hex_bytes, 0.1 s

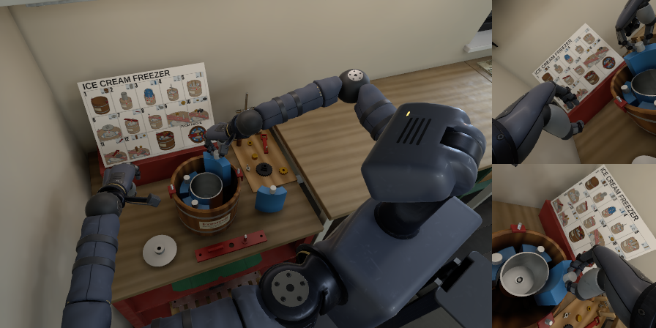R -47 805 684, 2 100 6, -85 -2 52, 14, tips 15 31 124, 23 61 126, 6 60 125, -10 43 56, -22 42 51. L -273 768 520, -4 94 34, 9 34 -93, 32, tips 14 -24 124, 24 -70 125, 6 -71 125, -10 -40 66, -21 -39 60. Base. Camera 1063, 5 78 62, 100 -6 0

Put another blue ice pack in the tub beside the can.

8187FD8E6800800800FEE800800800800800800800800800800800800800800800800800800800800800AB1800800800800800800800800800800800800800800800800800800
